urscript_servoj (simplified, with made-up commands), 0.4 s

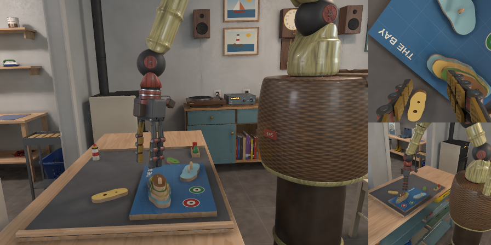R joints 7 32 38 85 13 18 -44, 616 -50 103, 12 6 -99, -42 91 0, 59. Torso joints 411. Base. Camera 789 678 368, -37 -91 -21, -92 38 -3
servoj([0.1195, 0.5510, 0.6713, 1.4922, 0.2292, 0.3188, -0.7700])
rq_move(141)
set_torso([0.411])
set_base([0.000, 0.000, 0.0000])

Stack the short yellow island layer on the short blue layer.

servoj([0.0650, 0.7825, 0.5171, 1.2542, 0.0604, 0.4454, -0.2141])
set_base([0.000, 0.000, 0.0001])
